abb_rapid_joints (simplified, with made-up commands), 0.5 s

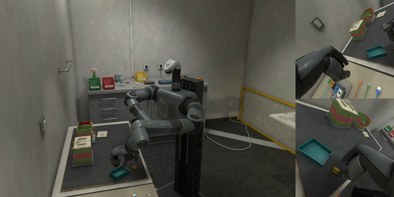R joints 99 6 -92 75 94 -102 167, 508 119 904, -2 10 -99, 16 -98 -10, 26, tips 17 26 123, 25 68 125, 6 68 124, -13 40 66. L joints 72 61 -52 59 116 -73 -49, 703 304 1029, 3 -11 -99, -50 86 -11, 18, tips 17 -29 123, 25 -64 125, 6 -64 125, -13 -40 67. Torso joints 621. Base. Camera 1179 1188 1681, -57 -77 -29, -80 59 -1
T_ROB_R: MoveAbsJ [99.0,5.7,-91.7,74.7,94.0,-102.3,166.8], v10, fine, tool0;
T_ROB_R: g_MoveTo 26.0;
T_ROB_R: Set_thumb [16.5,25.8,123.5];
T_ROB_R: Set_index [25.5,68.5,124.8];
T_ROB_R: Set_middle [5.6,68.1,124.5];
T_ROB_R: Set_ring [-13.1,40.2,66.2];
T_ROB_L: MoveAbsJ [71.9,61.0,-51.8,58.7,115.9,-73.4,-49.4], v10, fine, tool0;
T_ROB_L: g_MoveTo 18.5;
T_ROB_L: Set_thumb [17.3,-29.3,123.3];
T_ROB_L: Set_index [25.1,-64.1,124.9];
T_ROB_L: Set_middle [5.6,-64.3,124.8];
T_ROB_L: Set_ring [-13.1,-40.5,66.5];
Set_torso [621.0];
Set_base [0.0,0.0,0.0];

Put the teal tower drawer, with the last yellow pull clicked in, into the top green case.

T_ROB_R: MoveAbsJ [97.8,4.8,-92.6,73.7,93.0,-101.4,166.8], v10, fine, tool0;
T_ROB_R: g_MoveTo 25.8;
T_ROB_R: Set_thumb [16.6,25.8,123.4];
T_ROB_R: Set_index [25.3,68.2,124.1];
T_ROB_R: Set_middle [5.6,68.2,124.4];
T_ROB_R: Set_ring [-13.4,40.9,65.6];
T_ROB_L: MoveAbsJ [71.9,61.0,-51.8,58.6,115.9,-73.4,-49.4], v10, fine, tool0;
T_ROB_L: g_MoveTo 18.7;
T_ROB_L: Set_thumb [17.2,-29.4,123.3];
T_ROB_L: Set_index [25.2,-64.1,124.9];
T_ROB_L: Set_middle [5.6,-64.5,124.4];
T_ROB_L: Set_ring [-13.3,-40.5,66.7];
